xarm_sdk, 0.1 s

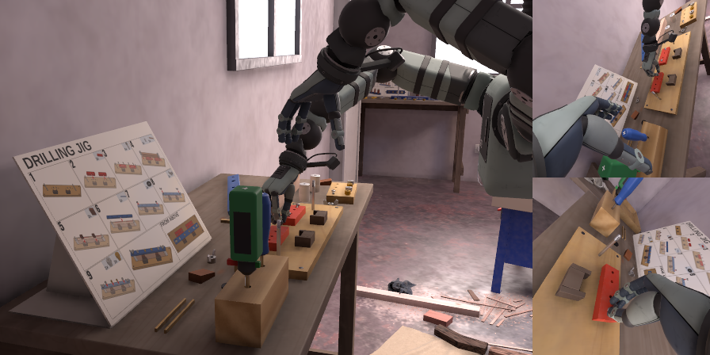R 540 48 58, 0 0 -100, 51 86 0, 5, tips 13 30 105, 20 45 105, 5 49 106, -8 34 53. L 413 324 285, -1 0 -100, -86 51 1, 81, tips 13 10 103, 18 -89 104, 3 -89 105, -11 -90 102. Base. Camera 251 1181 432, 26 -94 -23, -96 -27 0
right.set_servo_cartesian([540.4, 47.9, 57.9, -179.9, -0.2, 149.6])
right.set_gripper_position(50)
right.move_thumb(12.5, 30.1, 104.8)
right.move_index(20.2, 45.4, 104.9)
right.move_middle(5.3, 49.4, 105.5)
right.move_ring(-8.3, 33.7, 53.2)
left.set_servo_cartesian([413.3, 323.8, 284.7, 179.6, -0.1, -120.4])
left.set_gripper_position(850)
left.move_thumb(12.6, 10.3, 103.3)
left.move_index(17.7, -89.0, 104.3)
left.move_middle(3.4, -89.5, 105.3)
left.move_ring(-10.6, -90.1, 102.1)
base.move(0.0, 0.0, 0.0)

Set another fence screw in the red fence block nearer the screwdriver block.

right.set_servo_cartesian([540.7, 47.6, 56.7, -179.9, -0.1, 149.6])
right.set_gripper_position(65)
right.move_thumb(12.1, 29.9, 104.6)
right.move_index(20.2, 46.4, 104.9)
right.move_middle(5.3, 50.4, 105.4)
right.move_ring(-8.3, 33.7, 53.1)
left.set_servo_cartesian([413.6, 323.8, 284.6, 179.5, -0.1, -120.4])
base.move(0.1, 0.0, 0.0)
